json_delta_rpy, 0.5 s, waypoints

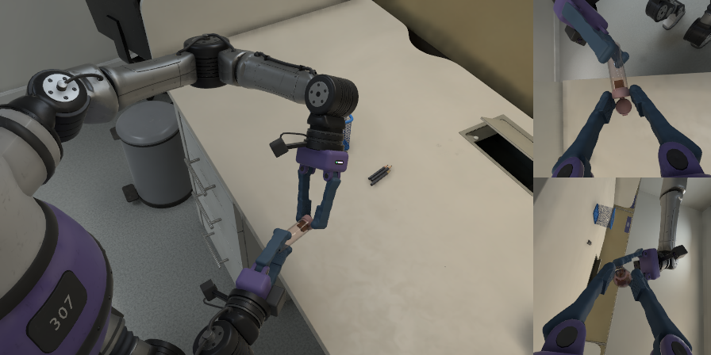R 451 225 912, 9 100 0, 0 0 100, 23. L 486 292 919, 2 -63 -77, -80 46 -40, 25. Camera 652 -297 1643, -27 65 -71, 94 33 -6

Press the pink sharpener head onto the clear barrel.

{"right": {"position": {"x": 1.2, "y": 2.1, "z": 0.5}, "rotation": {"roll": 0.0, "pitch": 0.1, "yaw": -0.1}, "grip": 0.00}, "left": {"position": {"x": -1.0, "y": -1.9, "z": -0.3}, "rotation": {"roll": -0.3, "pitch": 0.2, "yaw": -0.4}, "grip": 0.47}}
